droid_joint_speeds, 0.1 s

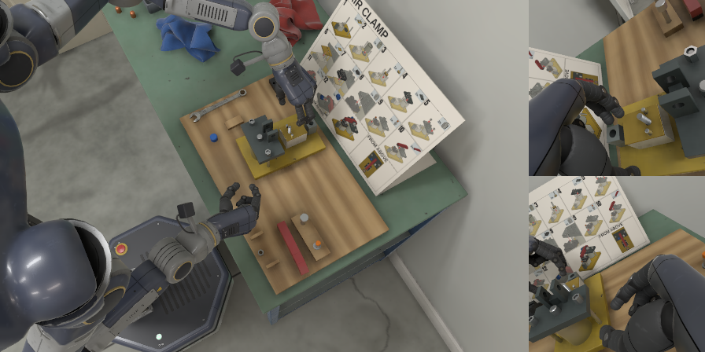R joints -18 -39 0 121 -12 -14 85, 373 -88 139, 50 73 -47, 83 -56 0, 10, tips 15 29 124, 15 64 125, 6 43 74, -10 40 66, -21 39 59. L joints 24 76 -98 58 113 -50 -57, 574 42 116, 1 -1 -100, -21 98 -1, 56, tips 15 -11 124, 24 -82 125, 7 -82 125, -10 -40 66, -22 -39 60. Torso joints 696. Base. Camera 267 -411 1049, 16 33 -93, 88 -48 -2

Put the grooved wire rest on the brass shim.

[-0.01, 0.00, 0.00, 0.01, 0.00, -0.01, 0.00, 0.90, 0.000, 0.000, 0.000, 0.000, 0.000, 0.000, 0.000, 0.000, 0.000, 0.000, 0.000, 0.000, 0.000, 0.000, 0.000, 0.35, 0.23, -0.42, 0.53, -0.54, 0.73, 1.53, 0.41, 0.000, 0.000, 0.000, 0.000, 0.000, 0.000, 0.000, 0.000, 0.000, 0.000, 0.000, 0.000, 0.000, 0.000, 0.000, -0.002, 0.000, 0.000, 0.00]
